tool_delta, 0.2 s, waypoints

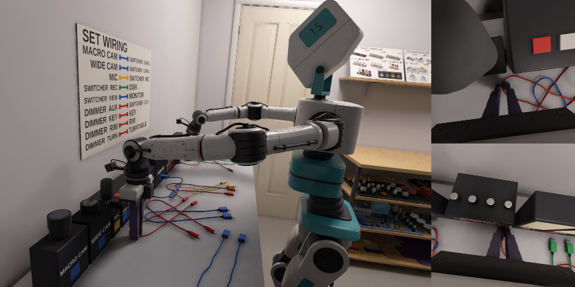R -163 420 1281, -38 92 4, 11 0 99, 11. L -195 456 675, 0 100 0, 10 0 100, 16. Base. Camera 468, 2 23 97, 100 -9 0

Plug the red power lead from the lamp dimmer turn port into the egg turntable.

R500500500500500500510 L500500502500500500484 B500500500
